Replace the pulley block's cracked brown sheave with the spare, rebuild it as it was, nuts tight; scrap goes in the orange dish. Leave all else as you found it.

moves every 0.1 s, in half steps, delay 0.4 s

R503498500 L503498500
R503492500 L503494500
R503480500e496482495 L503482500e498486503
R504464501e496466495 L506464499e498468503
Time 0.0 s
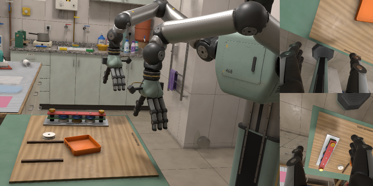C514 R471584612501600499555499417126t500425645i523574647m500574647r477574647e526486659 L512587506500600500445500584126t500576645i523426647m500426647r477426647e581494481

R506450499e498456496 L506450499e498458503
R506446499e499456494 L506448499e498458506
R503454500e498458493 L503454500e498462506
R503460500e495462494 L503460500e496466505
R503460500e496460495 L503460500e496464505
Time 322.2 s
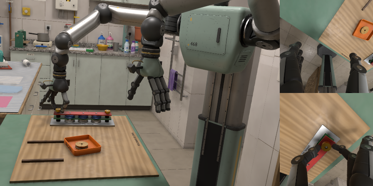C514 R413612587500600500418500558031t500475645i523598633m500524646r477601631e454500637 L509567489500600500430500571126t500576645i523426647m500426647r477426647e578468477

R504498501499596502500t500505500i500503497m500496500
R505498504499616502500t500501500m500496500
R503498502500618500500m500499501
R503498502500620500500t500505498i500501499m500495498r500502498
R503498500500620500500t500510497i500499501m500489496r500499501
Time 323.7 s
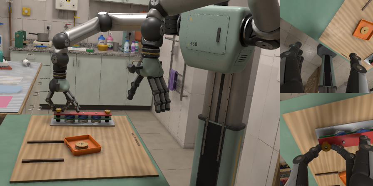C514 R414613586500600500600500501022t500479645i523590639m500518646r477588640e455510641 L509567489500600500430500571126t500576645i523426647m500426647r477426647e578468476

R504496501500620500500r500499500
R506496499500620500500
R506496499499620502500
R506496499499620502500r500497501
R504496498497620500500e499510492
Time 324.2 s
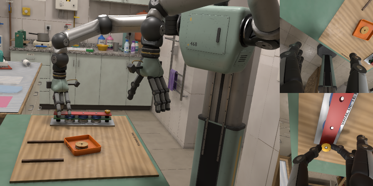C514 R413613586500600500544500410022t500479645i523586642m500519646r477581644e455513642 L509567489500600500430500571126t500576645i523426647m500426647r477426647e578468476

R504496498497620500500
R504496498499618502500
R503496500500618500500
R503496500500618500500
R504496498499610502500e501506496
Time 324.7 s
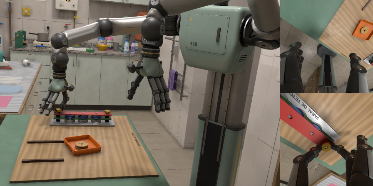C514 R413613587500600500438500421022t500479645i523586642m500519646r477578645e456517642 L509566489500600500430500571126t500576645i523426647m500426647r477426647e578468476

R504496498499572502500
hold
R503496500500504500500
hold
Rt500509497m500489496
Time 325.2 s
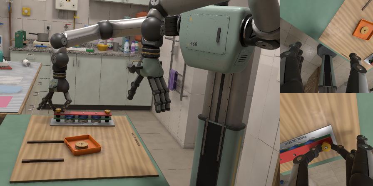C514 R413613587500600500401500514022t500479645i523586642m500519646r477578645e456520643 L509567489500600500430500571126t500576645i523426647m500426647r477426647e578468476

R503496500500498500500t500503499m500496499
R503496500500490500500t500499500m500501500
R503496500500452500500
R503498500500410500500t500499500m500501500
R504498501500392500500t500499500m500501500
R504496501500388500500t500497500m500503500
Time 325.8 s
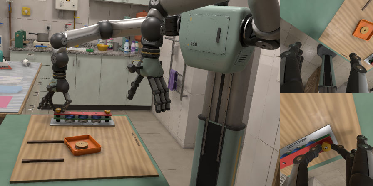C514 R413613587500600500401500517023t500479645i523586642m500519646r477578645e456520643 L509567489500600500430500571126t500576645i523426647m500426647r477426647e578468476

R503498502502390501500e496486492
R503498500502390501500
R503496500501390498500i500507495r500511494
R506498499501388498500i500512492r500514492
R504498501500388500500i500513491r500514492
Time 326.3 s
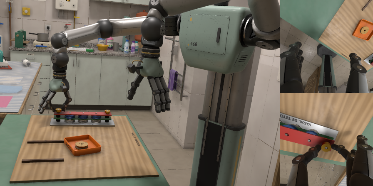C514 R413613586500600500423500437028t500476645i523586642m500522646r477578645e456518643 L509567489500600500430500571126t500576645i523426647m500426647r477426647e578468477

R504498501500388500500i500510492r500513492
R504496501502388501500i500506495r500510493e496484489
R504496501502388501500i500504496r500509493
R504496501500390500500
R504498501501390498500i500504496
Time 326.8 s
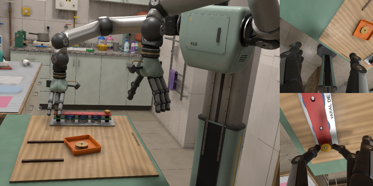C514 R414613586500600500515500401030t500475645i523598634m500523646r477591638e455515642 L509567489500600500430500571126t500576645i523426647m500426647r477426647e578468476

R504498501503388500500r500504497
R502498501502390501500i500504496
R503498502500390500500e496482489
R503496502500390500500r500501499
R504496501500388500500
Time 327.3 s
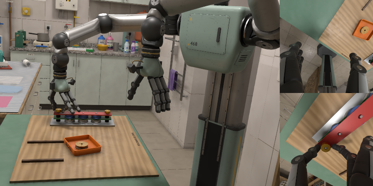C514 R414613586500600500593500464030t500475645i523599632m500523646r477600631e455512642 L509567489500600500430500571126t500576645i523426647m500426647r477426647e578468476

R504498501500388500500
R502498501500388500500i500504496
R502496501500390500500
R503498500502388501500
R503498500502388501500
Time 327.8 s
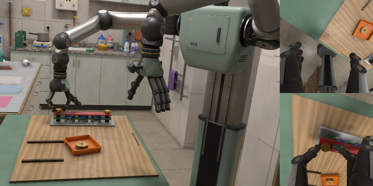C514 R414613587500600500578500562031t500475645i523599633m500523646r477603629e454508641 L509567489500600500430500571126t500576645i523426647m500426647r477426647e578468477

R503496500500388500500i500504496e497482485
R503496500500388500500
R502496501502390501500
R503498500502398501500
R503498500500434500500i500504496
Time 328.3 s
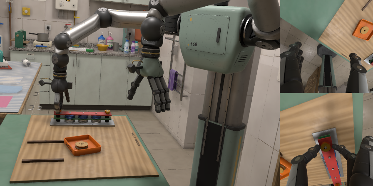C514 R414613587500600500486500599031t500475645i523598633m500523646r477603629e454505640 L509567489500600500430500571126t500576645i523426647m500426647r477426647e578468477

hold
hold
R503496500500500500500
Ri500504496
hold
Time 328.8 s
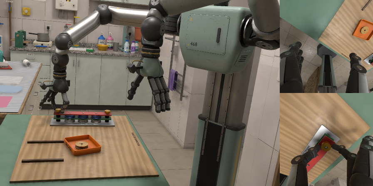C514 R413613587500600500418500558031t500475645i523598633m500523646r477603629e454501638 L509567489500600500430500571126t500576645i523426647m500426647r477426647e578468477

Rt500502500i500505496m500499500
R504498501500504500500t500506500m500495500
R504498501500514500500
R504498501500554500500t500506500
R503498500500596500500t500501499m500495500
R504498501500616500500t500504498i500501499m500494498r500499501
R504498501499618502500t500508497i500498502m500488496r500495505e499514502
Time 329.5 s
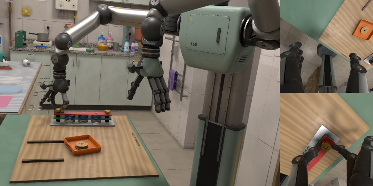C514 R413613587500600500420500560026t500477645i523600631m500521646r477603629e454501638 L509567489500600500430500571126t500576645i523426647m500426647r477426647e578468477

R504498501499620502500t500512496i500494505m500484494r500494505
R504496501500620500500t500512496i500492506r500494505
R504496501500620500500t500512496i500492506m500485494r500494505
R504496501500620500500t500513496i500494505r500494505
R504496501499620502500i500493504r500493505
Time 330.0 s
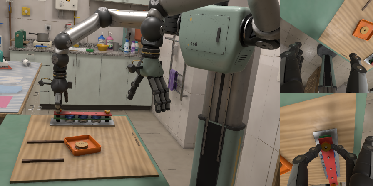C514 R414613587500600500500500600022t500478645i523600631m500518646r477601631e454504640 L509566489500600500430500571126t500576645i523426647m500426647r477426647e578468477

R504496501499620502500t500512496i500493504e498512496
R504496501500620500500
R504496501500620500500i500493504r500496503
R504496501500620500500i500493504r500495503
R504496501500618500500
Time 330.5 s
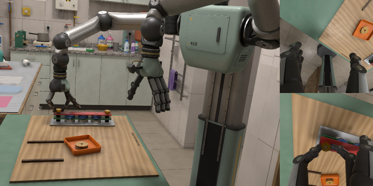C514 R414613586500600500590500544021t500479645i523589640m500518646r477591638e454509641 L509567489500600500430500571126t500576645i523426647m500426647r477426647e578468476

R504496501499618502500r500499500e499510494
R504496501499620502500r500499500
R504496501500620500500r500498501
R504496501500620500500r500496502
R506496499499618502500
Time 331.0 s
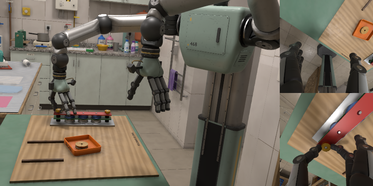C514 R414613586500600500579500438021t500479645i523580644m500518646r477585642e455513642 L509567489500600500430500571126t500576645i523426647m500426647r477426647e578468476

R506496499499618502500e502508497
R506496499497620500500r500497501
R506496499497620500500
R506494499500620500500
R504494498500620500500m500484494r500498501
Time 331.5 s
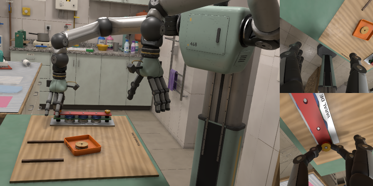C514 R413613586499600500479500402021t500479645i523580645m500518646r477582644e455516642 L509567489500600500430500571126t500576645i523426647m500426647r477426647e578468477

R504496498499620502500
R503494500499612502500e501506496
R503494500499570502500
R503496500499526502500
hold
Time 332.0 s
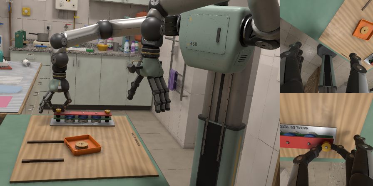C514 R413613587500600501403500476021t500480645i523580645m500519646r477579645e456519642 L509567489500600500430500571126t500576645i523426647m500426647r477426647e578468476

hold
R501494498500498500500t500508497m500488496
R502494497500490500500t500503499m500496499
R502496497500452500500t500499500m500501500
R502496497500410500500
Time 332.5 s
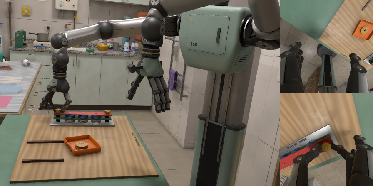C514 R414613587500600500402500519021t500480645i523580645m500519646r477578645e456520643 L509567489500600500430500571126t500576645i523426647m500426647r477426647e578468477

R504496498501392498500m500501500
R504496501503388500500t500499500m500501500
R503498502502388501500t500498500m500503500e496486492
R502498501500390500500t500498499
R503498500500388500500
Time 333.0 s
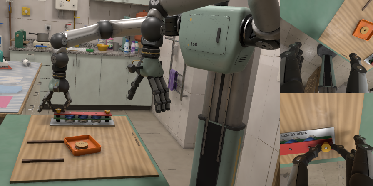C514 R413613586500600500404500474025t500478645i523580645m500520647r477578645e456519642 L509567489500600500430500571126t500576645i523426647m500426647r477426647e578468477

R506498499501388498500
R506496499501390498500
R504496501502388501500i500508496r500508496e496484492
R504498501502388501500i500513492r500514492
R504496501500390500500r500514492
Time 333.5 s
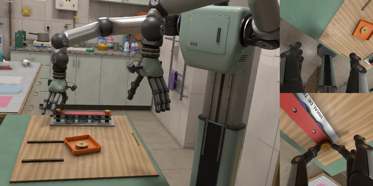C514 R413613586500600500474500403030t500475645i523580645m500523647r477578645e455516642 L509567489500600500430500571126t500576645i523426647m500426647r477426647e578468477

R504498501500388500500i500509494r500510494
R503498502501390498500i500507495r500507495
R504498501501390498500i500508494r500508494
R503496500500388500500e499486492
R504498501502388501500i500505496r500506495
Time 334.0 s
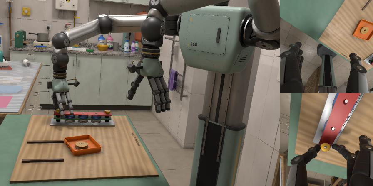C514 R414612586500600500571500429030t500475645i523591638m500523647r477590638e455513642 L509567489500600500430500571126t500576645i523426647m500426647r477426647e578468477

R503496502502388501500i500504497r500504497
R503496502500390500500r500503497
R503498502500390500500i500502498e496486489
R503498500500390500500
R503496500500388500500r500502498
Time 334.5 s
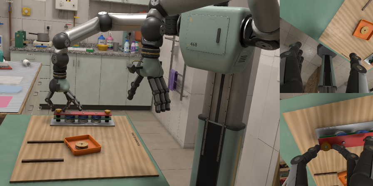C514 R414613586500600500597500525030t500475644i523600632m500523647r477600632e454510641 L509567489500600500430500571126t500576645i523426647m500426647r477426647e578468477

R503496500500388500500r500502498
R502498501502390501500
R502496501502390501500e498482483
R503496500500388500500r500502498
R501496498500388500500
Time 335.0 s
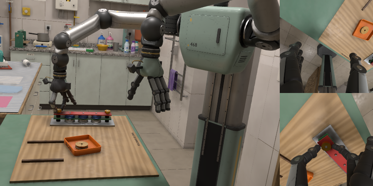C514 R414613586500600500527500596030t500475644i523602629m500523647r477598633e454506640 L509567489500600500430500571126t500576645i523426647m500426647r477426647e578468477

R503498500500396500500
R503498500500434500500r500503497
hold
hold
R503496500
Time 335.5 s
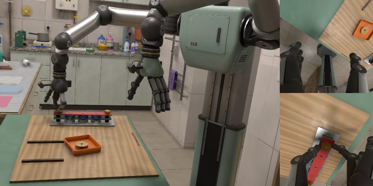C514 R413612586500600500431500573030t500475644i523602629m500523647r477596635e454502638 L509567489500600500430500571126t500576645i523426647m500426647r477426647e578468477

Rt500501500m500498500r500508493
R503496500500504500500t500504500m500495500
R504496501500514500500r500507494
R504498501500550500500t500504500m500495500
R503498502500586500500t500504501m500500499
R504498501500604500500t500504501e500514497
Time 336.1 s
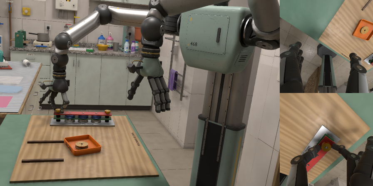C514 R413613586500600500419500558030t500475644i523602629m500522647r477597634e454501637 L509567489500600500430500571126t500576645i523426647m500426647r477426647e578468477

R504498501500608500500t500509497i500498502m500484494r500501499
R504498501502610501500t500520491i500494505m500468485r500498502
R504498501500610503500t500527486m500457475r500495504
R504498501499608502500t500527486i500494505m500459476r500493505
R504496501497608500500t500527486i500494505m500459476r500493505
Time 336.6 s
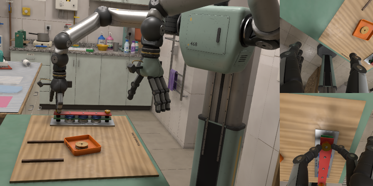C514 R414612586500600500471500596024t500479646i523602629m500521646r477600631e454503639 L509567489500600500430500571126t500576645i523426647m500426647r477426647e578468477

R504496501500610500500i500493505r500493505e500508493
R506496499500608500500i500493505r500493504
R506496499500610500500i500493504r500493504
R506496499499610502500i500493504r500494503
R506496499499608502500i500493504m500460477r500493504
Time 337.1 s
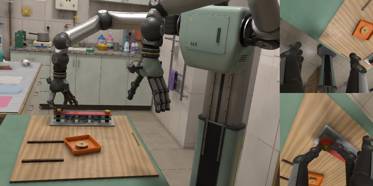C514 R414613586500600500567500574019t500480645i523595636m500517646r477593637e454508641 L509567489500600500430500571126t500576645i523426647m500426647r477426647e578468476

R506496499499608502500i500493504r500493503
R504496498500608500500
R503496500500608500500
R504496498499608502500e501508496
R504496498499604502500
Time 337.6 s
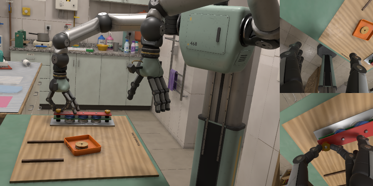C514 R414613586500600500598500482019t500480645i523584642m500517646r477583643e455511641 L509567489500600500430500571126t500576645i523426647m500426647r477426647e578468476

R504496498499588502500
R504496498500568500500
R504496498500558500500
R504496498500558500500
R503496500499558502500
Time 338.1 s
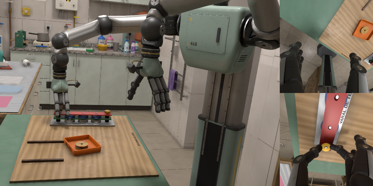C514 R414613586500600500539500408019t500480645i523581644m500517646r477578644e455514642 L509567489500600500430500571126t500576645i523426647m500426647r477426647e578468476

R503496500499556502500
R504496498500556500500
R504496498500556500500e497500488
R504496498500542500500
R504494498500528500500
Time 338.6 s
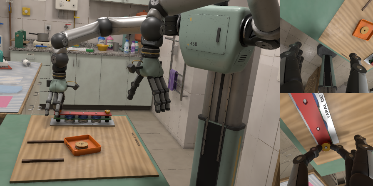C514 R413613586500600500484500401020t500480645i523581644m500517646r477578644e455516642 L509567489500600500430500571126t500576645i523426647m500426647r477426647e578468476

R503498500500490500500
hold
hold
hold
hold
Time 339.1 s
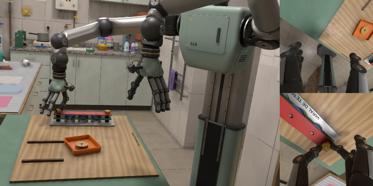C514 R413613586500600500451500413020t500480645i523581644m500517646r477578644e455516642 L509567489500600500430500571126t500576645i523426647m500426647r477426647e578468477

R503496500t500516493i500499500m500476490
R504494498t500502500i500499500m500497500
Rt500499500i500501500m500501500
Ri500501500
R504496501t500500499
Rt500500499m500501499
Rt500497500i500501499m500505500r500502499
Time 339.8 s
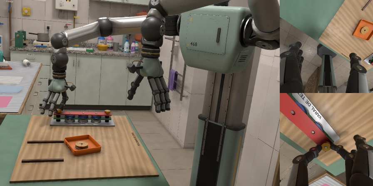C514 R413613586500600500458500409022t500478645i523579644m500518647r477578644e455516642 L509567489500600500430500571126t500576645i523426647m500426647r477426647e578468477

R503494500t500492500i500511493m500510500r500511494
R503486500t500487500i500513492m500512501r500514492
R504476501t500487500i500513491m500512500r500517489
R503466502t500487500i500512491m500512500
R504458501500496500500t500488500i500510492m500512500r500508495e497472498
R510442497500476500500t500488500i500507495m500512500r500504497e497452500
R516426492500452500500t500487500i500504497m500512500r500504497e496438499
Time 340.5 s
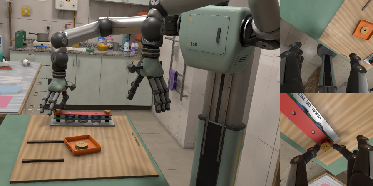C514 R413611586500600500458500409038t500471645i523588640m500527646r477586640e455516642 L509567489500600500430500571126t500576645i523426647m500426647r477426647e578468477

R537418481500430500500t500487500m500512500r500504497e500428497 Le497504500
R557418468500414500500t500487500m500512500e502418491
R577432458501408498500t500487500i500502498m500512500e503422482
R588448451501406498500t500487500m500512500e501448478
R589462450503406500500t500487500m500512500e499468474
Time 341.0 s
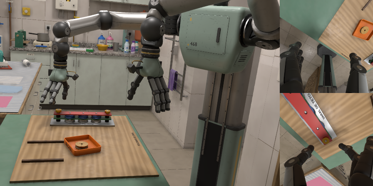C514 R415598585500600500475500403072t500454645i523602629m500544647r477599632e455506644 L509567489500600500430500571126t500576645i523426647m500426647r477426647e578468477

R581472454500408500500t500490500m500510500e500468470
R562484465500422500500e502468471
R544494476501440498500e501478473
R525500487501466498500
hold
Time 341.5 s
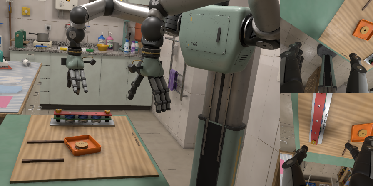C514 R434582574499600500557501418108t500436645i523601631m500562647r477603629e456489642 L509566489500600500430500571126t500576645i523426647m500426647r477426647e578468476

hold
hold
hold
hold
hold
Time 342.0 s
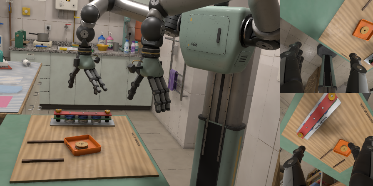C514 R444580569500600501588501452120t500430645i523601631m500568647r477603629e456484638 L509567489500600500430500571126t500576645i523426647m500426647r477426647e578468477

hold
hold
hold
hold
hold
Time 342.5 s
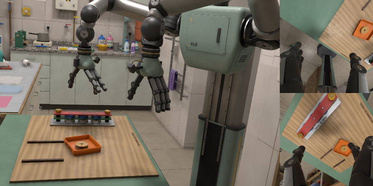C514 R444580569500600501587500451121t500430645i523601630m500568647r477603629e456484638 L509567489500600500430500571126t500576645i523426647m500426647r477426647e578468477

hold
hold
hold
hold
hold
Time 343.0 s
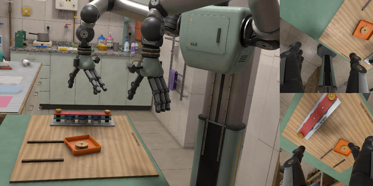C514 R444580569500600501587500451121t500430645i523601630m500568647r477603629e456484638 L509567489500600500430500571126t500576645i523426647m500426647r477426647e578468477

done
